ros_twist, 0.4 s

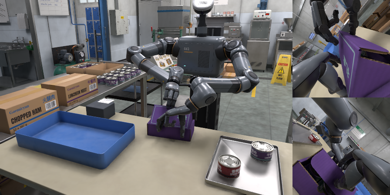R 626 58 973, 52 1 -85, 79 36 49, 39, tips 17 18 124, 26 74 125, 6 74 124, -13 40 67. L 717 105 900, 26 -11 -96, -24 95 -17, 87, tips 16 4 124, 28 -99 125, 6 -99 125, -13 -40 64. Base. Camera 1543 490 1371, -80 -50 -32, -52 85 -2

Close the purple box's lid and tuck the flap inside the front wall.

right_twist: {linear: {x: 0.004, y: 0.002, z: -0.004}, angular: {x: 0.00, y: 0.01, z: 0.00}}
right_gripper: {position: 0.037}
right_thumb: {thumb_x: 0.000, thumb_y: 0.003, thumb_z: 0.000}
right_index: {index_x: 0.000, index_y: 0.000, index_z: 0.000}
right_middle: {middle_x: 0.000, middle_y: 0.000, middle_z: 0.000}
right_ring: {ring_x: 0.000, ring_y: 0.000, ring_z: 0.000}
left_twist: {linear: {x: 0.000, y: 0.001, z: 0.001}, angular: {x: 0.00, y: 0.00, z: 0.00}}
left_gripper: {position: 0.088}
left_thumb: {thumb_x: 0.000, thumb_y: 0.000, thumb_z: 0.000}
left_index: {index_x: 0.000, index_y: 0.000, index_z: 0.000}
left_middle: {middle_x: 0.000, middle_y: 0.000, middle_z: 0.000}
left_ring: {ring_x: 0.000, ring_y: 0.000, ring_z: 0.000}
cmd_vel: {linear: {x: 0.000, y: 0.000}, angular: {z: 0.000}}
